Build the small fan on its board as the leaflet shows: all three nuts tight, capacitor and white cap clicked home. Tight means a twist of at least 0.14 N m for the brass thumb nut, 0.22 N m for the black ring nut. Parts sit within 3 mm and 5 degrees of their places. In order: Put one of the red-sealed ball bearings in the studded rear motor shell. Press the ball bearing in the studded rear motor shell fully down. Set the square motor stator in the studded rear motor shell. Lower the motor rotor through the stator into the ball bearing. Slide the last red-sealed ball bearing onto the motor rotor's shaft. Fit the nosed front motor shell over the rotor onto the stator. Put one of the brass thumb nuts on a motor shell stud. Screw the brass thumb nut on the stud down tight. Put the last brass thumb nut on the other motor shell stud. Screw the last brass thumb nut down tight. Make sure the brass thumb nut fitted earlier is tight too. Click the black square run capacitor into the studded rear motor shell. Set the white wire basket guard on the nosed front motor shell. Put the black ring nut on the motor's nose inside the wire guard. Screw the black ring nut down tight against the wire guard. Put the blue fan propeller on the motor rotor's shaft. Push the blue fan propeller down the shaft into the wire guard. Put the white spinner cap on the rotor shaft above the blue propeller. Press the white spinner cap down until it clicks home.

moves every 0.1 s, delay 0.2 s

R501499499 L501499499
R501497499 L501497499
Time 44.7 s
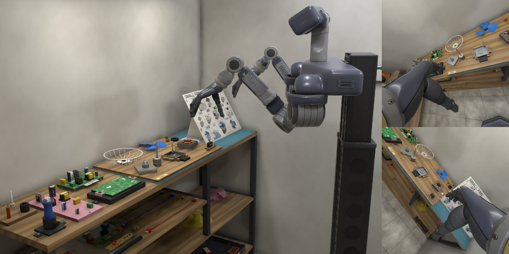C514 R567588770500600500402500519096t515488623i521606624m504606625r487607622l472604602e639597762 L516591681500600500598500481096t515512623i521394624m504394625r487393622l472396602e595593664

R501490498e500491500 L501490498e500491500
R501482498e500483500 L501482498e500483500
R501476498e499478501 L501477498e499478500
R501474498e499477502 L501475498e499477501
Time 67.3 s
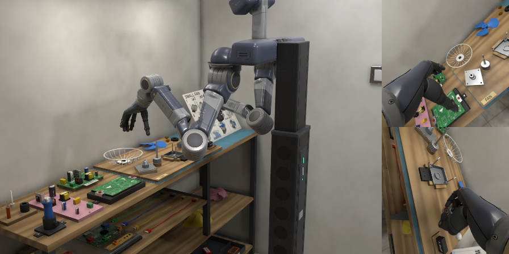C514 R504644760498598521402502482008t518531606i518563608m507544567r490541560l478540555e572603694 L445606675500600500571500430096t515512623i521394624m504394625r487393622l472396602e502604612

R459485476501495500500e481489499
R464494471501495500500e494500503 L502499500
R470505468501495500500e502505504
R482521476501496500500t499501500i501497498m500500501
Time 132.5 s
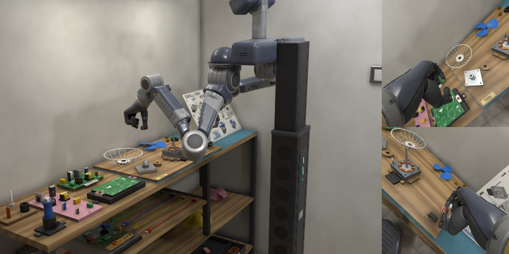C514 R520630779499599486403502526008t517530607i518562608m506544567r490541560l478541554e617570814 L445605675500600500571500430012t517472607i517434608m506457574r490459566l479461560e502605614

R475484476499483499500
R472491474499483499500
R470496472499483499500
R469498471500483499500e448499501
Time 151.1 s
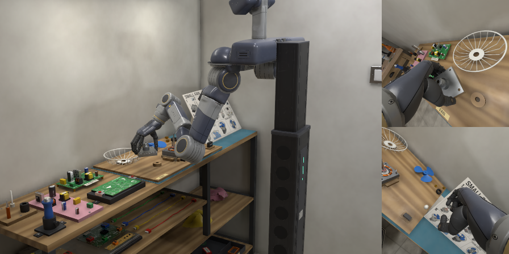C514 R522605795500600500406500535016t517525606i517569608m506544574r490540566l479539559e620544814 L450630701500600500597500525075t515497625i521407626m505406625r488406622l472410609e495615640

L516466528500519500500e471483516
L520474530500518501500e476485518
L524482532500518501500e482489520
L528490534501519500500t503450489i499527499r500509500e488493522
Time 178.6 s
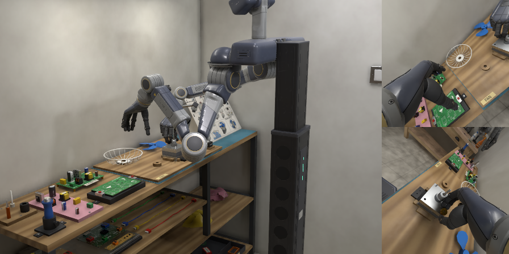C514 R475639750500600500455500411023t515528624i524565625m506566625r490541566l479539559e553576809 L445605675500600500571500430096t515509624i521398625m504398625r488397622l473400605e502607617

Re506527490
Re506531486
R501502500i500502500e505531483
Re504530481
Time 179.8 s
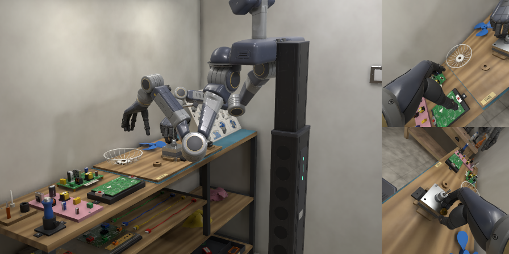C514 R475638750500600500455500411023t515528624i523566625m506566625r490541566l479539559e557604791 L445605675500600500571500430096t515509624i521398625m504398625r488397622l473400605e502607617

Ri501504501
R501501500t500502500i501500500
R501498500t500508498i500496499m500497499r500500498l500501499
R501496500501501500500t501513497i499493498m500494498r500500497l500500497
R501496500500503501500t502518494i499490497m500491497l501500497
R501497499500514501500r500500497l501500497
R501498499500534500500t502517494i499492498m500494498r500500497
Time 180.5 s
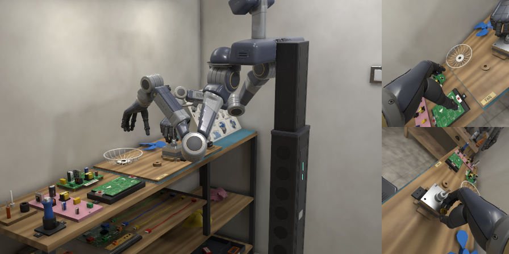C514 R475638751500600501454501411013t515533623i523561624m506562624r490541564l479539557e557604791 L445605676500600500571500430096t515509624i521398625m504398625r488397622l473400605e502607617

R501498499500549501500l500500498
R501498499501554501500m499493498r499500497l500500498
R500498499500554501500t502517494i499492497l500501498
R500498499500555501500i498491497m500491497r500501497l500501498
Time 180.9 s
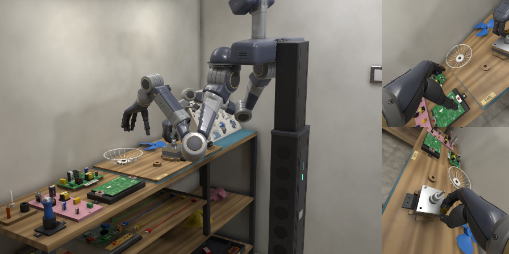C514 R476638751501600501414501448011t515535623i524560625m506562624r491541561l479539554e565611787 L445605676500600500571500430096t515509624i521398625m504398625r488397622l473400605e502607617

R500498500500555501500
R500498500501555501500
R500498501501555501500t503518494i499491497r500501498l500501499e467495485
R500498501501555501500
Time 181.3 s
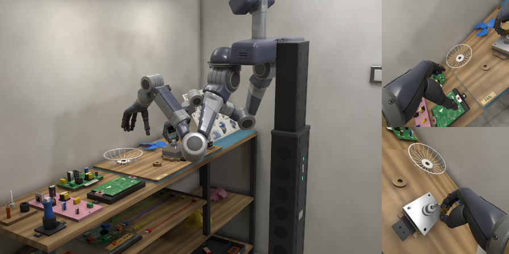C514 R475638750501600500404501528011t515534623i523560625m507561624r490541558l479540552e567618775 L445605675500600500571500430096t515509624i521398625m504398625r488397622l473400605e502607617

R501498501501543501500t501510497i499495499m499496499r500500499
R501498500t499502499i499500500m500501500r500499501l500499501
R501498501500492500500t499499500i499502500m500502500
R502499501500467500500t500499500i500502500m500502500r500500501
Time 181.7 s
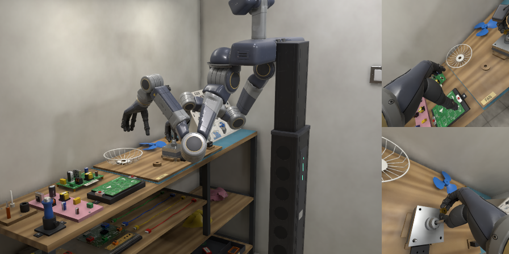C514 R475638750500600501444499583013t515533624i523560625m506561625r490541557l478541551e552615767 L445605675500600500571500430096t515509624i521398625m504398625r488397622l473400605e502607617

R502499501500451500500e534508519
R502499500500446500500
R501500500500445500500t500501499
R501500499499445500500e514494523
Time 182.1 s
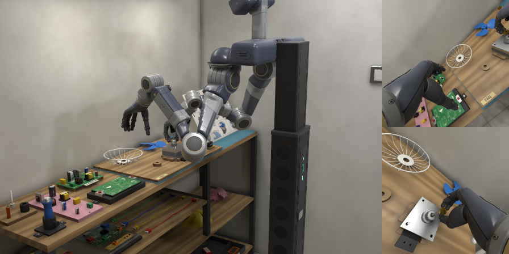C514 R475638751500600501410500543016t515531624i523563625m506563624r491541558l478540552e561617772 L445605676500600500571500430096t515509624i521398625m504398625r488397622l473400605e502607617

R501499500499445500500
R501499500499445500500t499500500
R501499500499445501500
R500498500499446501500
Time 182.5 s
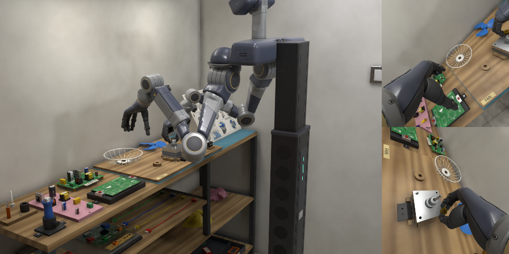C514 R475638750501600502412502453016t515532623i523563625m506563625r491541558l478540552e566613785 L445605675500600500571500430096t515509624i521398625m504398625r488397622l473400605e502607617

R500497500499457500500t500499501r500499508l501499507
Rt501507499i500496499m500497499r499499506l501499506
R501499499499508501500t502516496i499492498m500493498r499500502l500501502
R502500500500533501500t502519493i499491497m500491497r500500497l501500497
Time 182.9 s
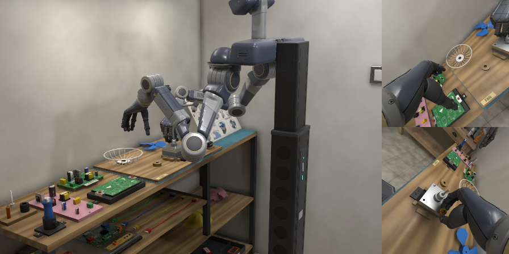C514 R475638751500600501453501412016t515531624i523562625m506563624r490540564l479539557e557604791 L445605676500600500571500430096t515509624i521398625m504398625r488397622l473400605e502607617

R502500499500549500500t502519493i499491497r500500497l501501498
R502500499499554501500t503518494m499492497r500500497l501501498
R501499498499555501500i498490497r500500497l500500498
R500499498500555501500r500501497l500500498e501514475
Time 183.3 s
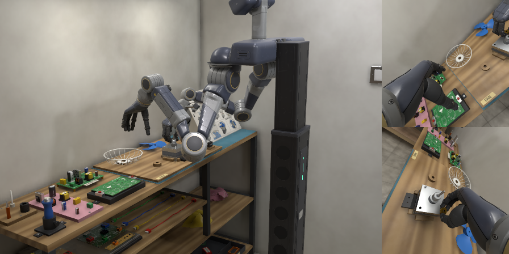C514 R475638751501600501415501448011t513535623i524560625m506560624r490540561l479540555e564611788 L445605676500600500571500430096t515509624i521398625m504398625r488397622l472400605e502607617

R500499499500555501500t505517494l500500498
R501499500500555501500
R501499500501556501500i498491497r500501498l500501499
R500499500501556501500e460489482
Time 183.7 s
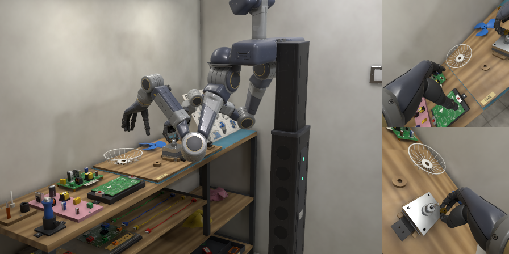C514 R475638751500600500407500537010t514534623i524560625m505559624r490541558l479540552e564618774 L445605675500600500571500430096t515509624i521398625m504398625r488397622l473400605e502607617

R500499500501545501500t503517494m501495498r500501499l500501499
R501499500500523501500
hold
Rt504515495i498491497r499501499
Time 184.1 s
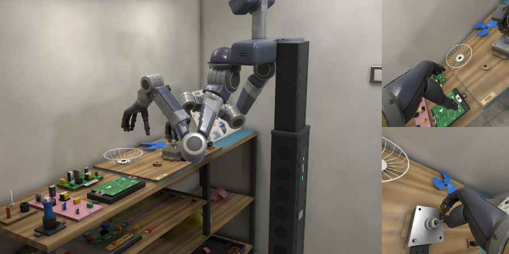C514 R475638750500600501445499583011t514534623i524560625m506559624r490542556l478541551e553615769 L445605675500600500571500430096t515509624i521398625m504398625r488397622l473400605e502607617

hold
R500499500501499500500t502508498i499495499m500497499
R500499500500497500500t499501500i500499500m500499500r501499500
R501500500500486500500t499499500i500501500m500501500
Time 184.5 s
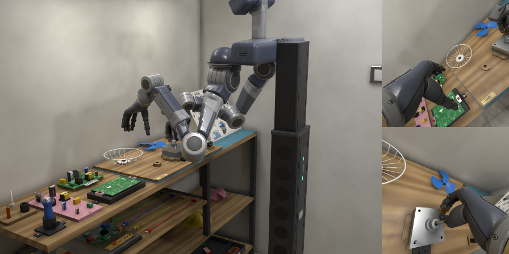C514 R475638750500600501446499584011t515533624i524561625m506559624r490543556l478541551e552614768 L445605675500600500571500430096t515509624i521398625m504398625r488397622l473400605e502607617

R501500500500466500500t500498500i500503500m500503500
R501500500500452500500e534508519
R502499501500447500500
R502499501500446500500
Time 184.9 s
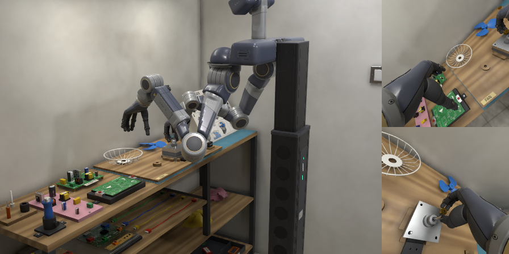C514 R475638750500600501415500552017t515531624i524563625m506562625r491542556l478541551e561617773 L445605675500600500571500430096t515509624i521398625m504398625r488397622l473400605e502607617

R501499500500446500500t500499500m500501500r500499502l500499501
R501500500500446500500i500501500r499500504e502486529
R501500501499446499500m500501500r499500503l500499501
R501499501499446499500t500499500r500500502l501499505
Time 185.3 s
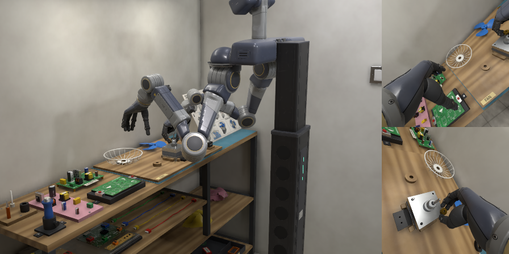C514 R475638750500600502404500472018t515530624i524564625m506563625r490541558l478541552e568615783 L445605675500600500571500430096t515509624i521398625m504398625r488397622l473400605e502607617

R501498501499446500500m500501500r500500502l501499504
R501498500499457500500t501500500r500499507l501499506
R501498500499480500500t501506499i500497499m500498500r500499505
R502499500500507500500t500502500i500497500m500499501r500499504l500500503
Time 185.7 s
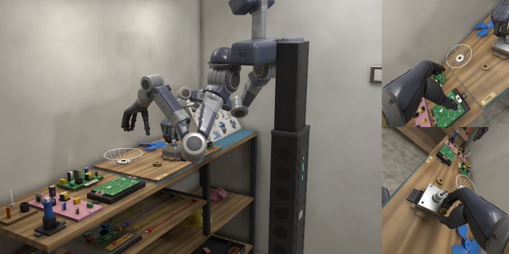C514 R475638751500600501444501417020t515529624i524564625m506564625r490541561l479539556e561606791 L445605676500600500571500430096t515509624i521398625m504398625r488397622l473400605e502607617

R502500500500533500500t500499500i500498500
R502500499500549500500t501506498i499498499m500498499r500500499l500500499
R501499499500554501500t502516496i499493498m499493497r500500497l501500497
R500499500500554501500t502520493i499491497m499491496
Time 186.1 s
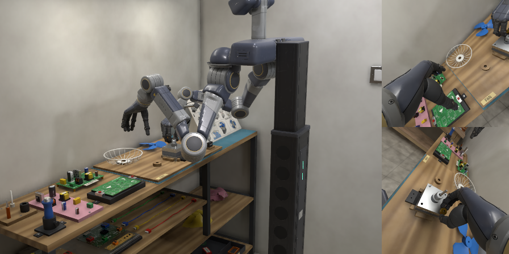C514 R475638751501600501427501432017t515531624i524562625m506563625r490540566l479539560e562607791 L445605676500600500571500430096t515509624i521398625m504398625r488397622l473400605e502607617

R500499500500554501500t502518494r500500497l501501497
R500499501501555501500m500491496r500500497e490508477
R500499501501555500500t502518494r500500497l500500498
R500499501501555500500i498492498r500500497l500500498
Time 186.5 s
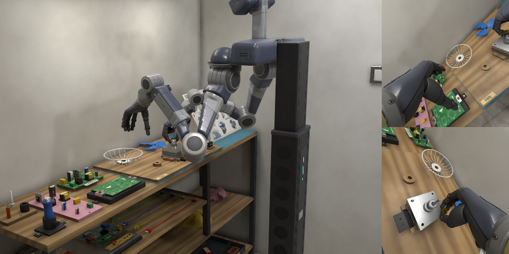C514 R476638750500600500400500508011t515535623i524559624m506562625r490540562l479540556e568617780 L445605675500600500571500430096t515509624i521398625m504398625r488397622l473400605e502607617

R500499502501555501500l500500498
R501498502501543501500t501510497i499496499m500495498r500500499l500500499
Rt500501500i500500499m500499500r500500501l500500501
R502499502500492500500t500499500i500502500m500501500e504500507
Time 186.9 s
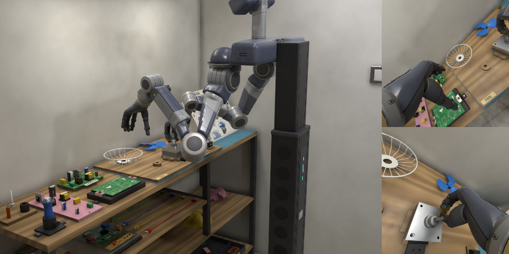C514 R475638750500600501442499581011t515534624i524559625m506562624r490540559l479540553e553615768 L445606675500600500571500430096t515509624i521398625m504398625r488397622l473400605e502607617

R502499502500467500500t500498500i500503500m500502500
R502500501500451499500t500500499i500502500
R502500500500445499500m500501500e534505520
R501500499499444500500
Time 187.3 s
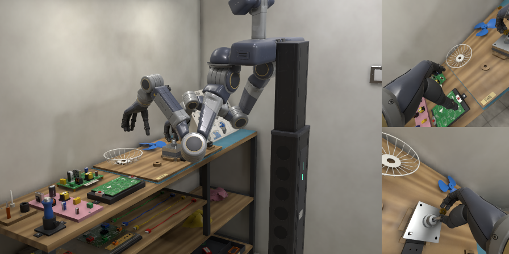C514 R475638751501600501415500553017t515531624i524562625m506564625r490540560l479540554e561617773 L445605676500600500571500430096t515509624i521398625m504398625r488397622l473400605e502607617

R501499498499444501500
R501499499499445501500
R501499500499445501500
R501498500499445500500
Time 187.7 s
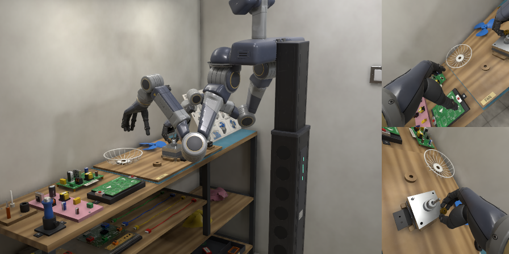C514 R475638751501600501402501483016t515532623i524563625m506564625r490540560l479540554e568616780 L445605676500600500571500430096t515509624i521398625m504398625r488397622l473400605e502607617

R500498500499445500500
R500497499498456501500t500498501i500502501m500501501r500500506l500499505
Rt501505499i499498500m500498499r500500505l500499504e488488507
R502499499499507501500t501514496i499494498m500494497r499501501l500500501
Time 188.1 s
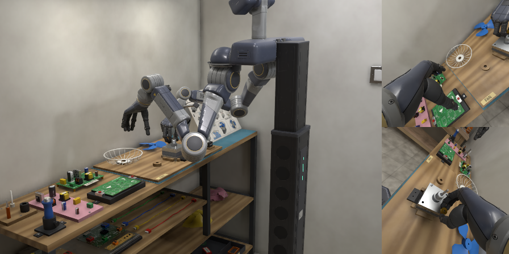C514 R475638751501600502444502417017t515532623i524563625m506564625r491540561l479540555e560606791 L445605676500600500571500430096t515509624i521398625m504398625r488397622l473400605e502607617

R502500500500533501500t502520493i498491497m500491496r500500497l501501497
R502500499500549501500r500500497
R501499499500554501500i499493498m500493498r500500497l501501498
R500499499500555501500r500500497l500501498
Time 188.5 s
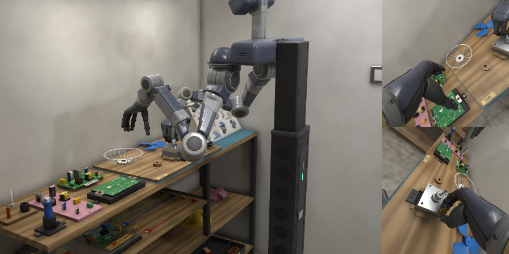C514 R475638751500600501427501432011t514534623i523561624m506561623r490540562l479540556e562606792 L445605676500600500571500430096t515509624i521398625m504398625r488397622l473400605e502607617

R500499499500555501500t503516495l500500498
R500499499500555501500r500501497l500500498
R500499500500555501500e478502479
R500499500500555501500t504517494l500501498
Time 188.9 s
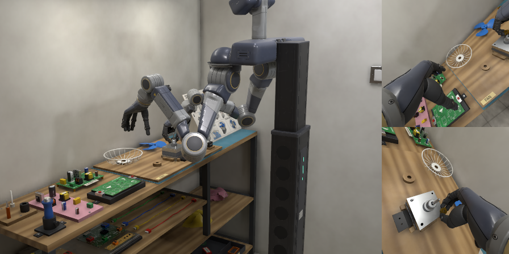C514 R475638750501600501402501518011t514534623i524560624m507561624r490540559l479540553e566617778 L445605675500600500571500430096t515509624i521398625m504398625r488397622l473400605e502607617

R500499500501555501500r499501498
R501499500501545501500
R501498500501523501500
Rm499493497r500502499l500501499
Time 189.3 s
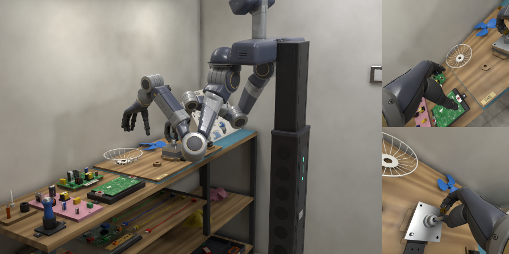C514 R475638750500600501436500577011t515534623i524561624m507561624r490542557l478541551e556615771 L445605675500600500571500430096t515509624i521398625m504398625r488397622l473400605e502607617

R501499501t503514495i499494498m499494497
Rt503510497i499495499m500496499
Rt501506498i499497499m500498499
R501499501500498500500t500501500i500499500m501500500r500499500
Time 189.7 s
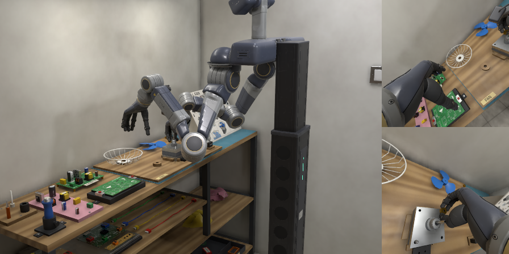C514 R475638750500600501446499584011t516534623i524561625m506560624r490543556l478542550e551614768 L445605675500600500571500430096t515509624i521398625m504398625r488397622l473400605e502607617

R501499501500486500500t499499500i500501500m500501500e509501510
R501500500499466500500t500499500i500502500m500502500
R502500500499452500500
R502499501500447500500e533506520
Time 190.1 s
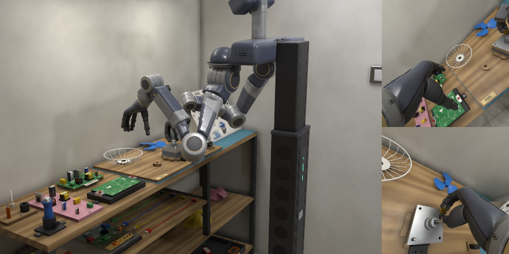C514 R475638750500600501433499574015t515532624i524562625m506562624r490542556l478542550e553614770 L445605675500600500571500430096t515509624i521398625m504398625r488397622l473400605e502607617

R501499500500445500500
R501499500500445500500
R501499500500446500500
R501500500499446500500e493478531
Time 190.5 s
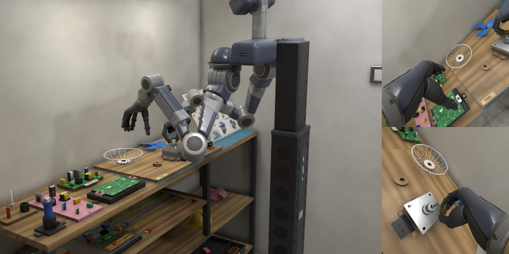C514 R475638750501600501400501502016t516531624i524563625m506563624r490542556l478542550e566616779 L445605676500600500571500430096t515509624i521398625m504398625r488397622l473400605e502607617

R501500501499446500500
R501499501499446500500t499501499
R501498500499457500500t499500500i500501500m500502501r500498510l501497509
R500497499499480500500t500507499i499498500m500499500r500498509l501497508
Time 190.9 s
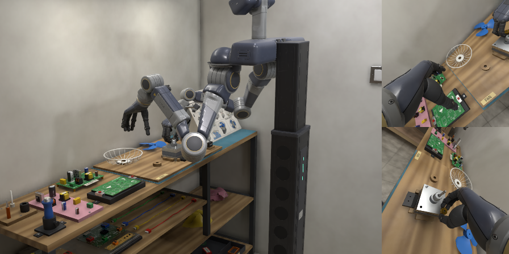C514 R475638751500600502430501428017t516531624i524563625m506563624r490542556l478542550e564608791 L445605676500600500571500430096t515509624i521398625m504398625r488397622l473400605e502607617

R501499499499507500500t501515496i499494498m500495498r500500504l501499504
R502500500500533500500t502520493i499491497m499491497r500500497l501501498
R502500499500549500500r500500497
R501499499500555501500t503518494i499492498r500500497l500500498
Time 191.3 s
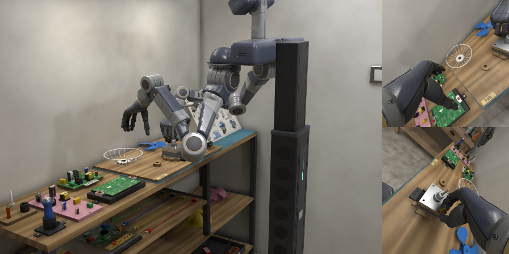C514 R475638751500600501434501425012t514535623i523561624m506562624r490541562l479540556e562606793 L445605676500600500571500430096t515509624i521398625m504398625r488397622l473400605e502607617

R501499499500555501500t503517494m500492497r500500497l500500498
R500499499500555501500i498491497l500500498
R500499499500556501500r500501497l500501498e489510475
R500499500500556501500
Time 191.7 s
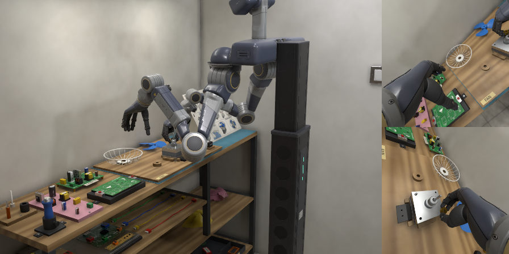C514 R475638751501600500400501497011t514535623i524561625m506561624r490541559l479540554e568615782 L445605675500600500571500430096t515509624i521398625m504398625r488397622l473400605e502607617

R500499500501555501500
R501499501501555501500m500493497r499501499l500501499
R501498501501544501500t502510497i499495499m500496499r500501499e467490483
Rt500501500i500499500m500499500r500499500l500500501
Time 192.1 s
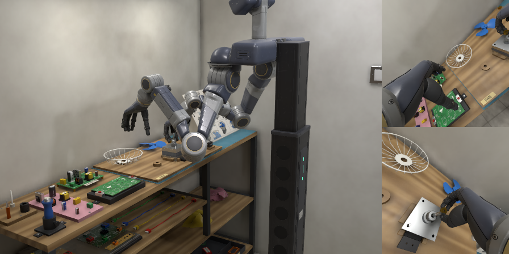C514 R475638750500600500423500564011t515535623i523561625m506561624r490542557l478541552e560616774 L445605675500600500571500430096t515509624i521398625m504398625r488397622l473400605e502607617

R501499502500493500500t500499500i500501500m500501500r500499501l500499501
R502499501500467500500t500499500i500502500m500502500
R502500501500451500500e534508520
R501500500500446500500m500501500
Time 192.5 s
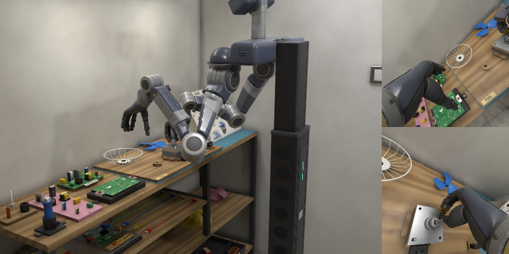C514 R475638750500600500433500575015t515532624i523562625m506562624r490541557l478541552e553614771 L445605675500600500571500430096t515509624i521398625m504398625r488397622l473400605e502607617

R501499500500445500500
R501499499500445500500t499500499e516491526
R501499499499445501500
R501499500499445501500i500499500m500499500
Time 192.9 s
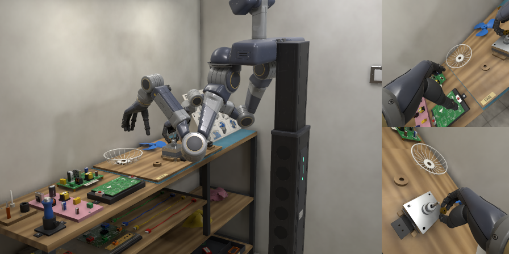C514 R475638750501600501400501493016t515532624i523564625m506563624r490541557l478541553e567614783 L445605675500600500571500430096t515509624i521398625m504398625r488397622l473400605e502607617

R501498501499446500500
R501498500499446500500t500501500
R500498499499456501500t501497501i500501500m501501500r500499509l501498507
Rt501504499i500497499m500498499r500499508l501499506
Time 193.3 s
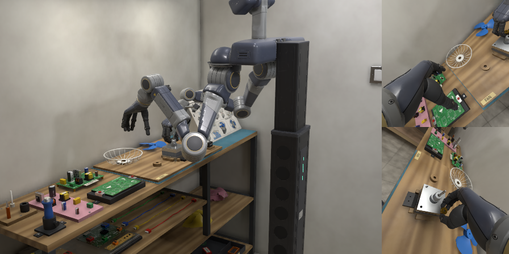C514 R475638751501600502438502422016t514532623i523563625m506563625r490541557l478541553e561604794 L445605676500600500571500430096t515509624i521398625m504398625r488397622l473400605e502607617

R502499500500508500500t502513496i499494498m500494498r500500503l501500502
R503500500500534500500t502520494i499491498m500492497r500500497l501501497
R502499499500549501500t502517494i499493498r500500497
R501499499500553501500t503516495i499492498m500492497r500500497l500500498
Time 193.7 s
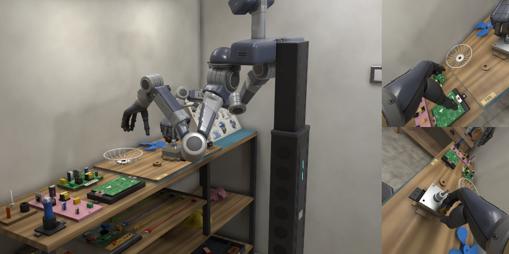C514 R475638751500600501441501420013t515534623i523561624m506561624r490540564l479540557e559603794 L445605676500600500571500430096t515509624i521398625m504398625r488397622l473400605e502607617

R501499499500554501500m499491497r500500497l500500498
R500499500500555501500l500501498e500517474
R500499500500555501500i498492497r500501497l500501498
R501499501500555501500t503517494i498491497m500490496l500501498
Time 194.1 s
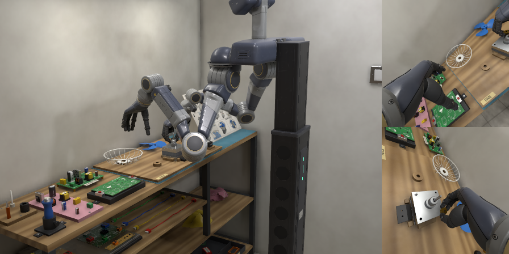C514 R475638750500600500400500497011t515535623i524560625m505561624r490540559l479540553e567614783 L445605675500600500571500430096t515509624i521398625m504398625r488397622l472400605e502607617

R501499501501555500500e467497479
R501499501501555500500r500501499l500501499
R501499501501544501500
R501499500501522501500t502518494i498490497m500493498r500501499
